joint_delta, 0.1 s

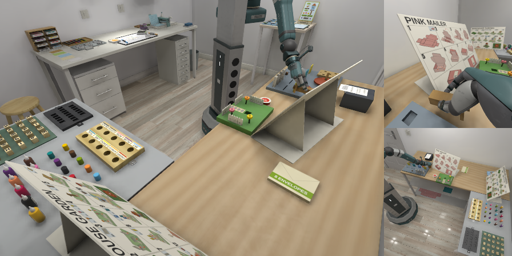R joints 104 76 64 -13 55, -92 -763 880, 38 -54 -75, -82 -57 0, 10, tips 15 29 124, 16 64 125, 6 45 63. Torso joints 749. Base. Camera -950 -1406 1357, 28 73 -62, 93 -37 -2

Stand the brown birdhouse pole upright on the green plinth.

R500465526510478490t502524492i503478492m500500500 B500500500
